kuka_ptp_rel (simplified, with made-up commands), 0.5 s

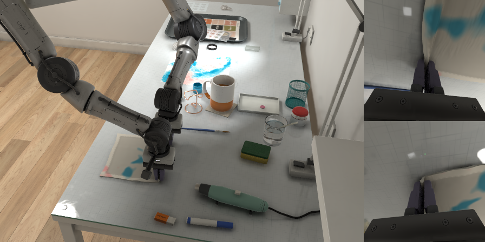R joints 36 -10 -67 36 33 -64 90, 464 61 21, 0 1 -100, -66 -75 -1, 6. L joints 12 30 -58 90 27 -73 10, 330 176 22, 1 1 -100, -65 -76 -1, 5. Torso joints 622. Base. Camera 1205 -339 889, -66 43 -61, 54 84 1

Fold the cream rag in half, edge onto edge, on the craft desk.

R: PTP_REL {A1 -4.81, A2 16.58, A3 -0.74, A4 35.20, A5 -1.78, A6 -9.95, A7 9.04}
R: GRIP(6.5)
L: PTP_REL {A1 -1.97, A2 -1.23, A3 -2.60, A4 14.08, A5 -9.40, A6 -14.38, A7 10.04}
L: GRIP(6.6)
